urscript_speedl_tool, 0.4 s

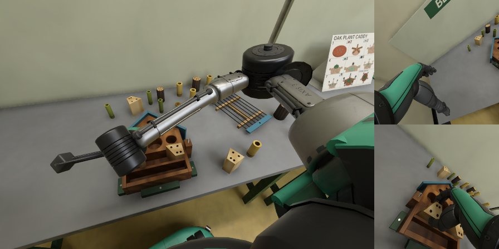R -135 401 232, 1 100 4, -28 -3 96, 39, tips 16 21 125, 24 75 125, 6 75 125, -10 43 56, -22 42 51. L -464 107 89, 0 100 0, 32 0 -95, 96, tips 15 12 123, 21 -106 124, 4 -106 125, -13 -107 122, -28 -104 102. Base. Head -28 43. Camera 503, 3 74 67, 100 -5 0

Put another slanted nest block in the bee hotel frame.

speedl(in_tool([0.008, 0.002, 0.051, 0.01, 0.01, 0.00]), a=5) # right
rq_move(189) # right
set_thumb([0.000, 0.000, 0.000]) # right
set_index([0.000, 0.000, 0.000]) # right
set_middle([0.000, 0.000, 0.000]) # right
set_ring([0.000, 0.000, 0.000]) # right
set_little([0.000, 0.000, 0.000]) # right
speedl(in_tool([0.000, 0.000, 0.000, 0.00, 0.00, 0.00]), a=5) # left
rq_move(0) # left
set_thumb([0.000, 0.000, 0.000]) # left
set_index([0.000, 0.000, 0.000]) # left
set_middle([0.000, 0.000, 0.000]) # left
set_ring([0.000, 0.000, 0.000]) # left
set_little([0.000, 0.000, 0.000]) # left
set_base([0.000, 0.000, 0.000])
set_head([0.00, 0.00])
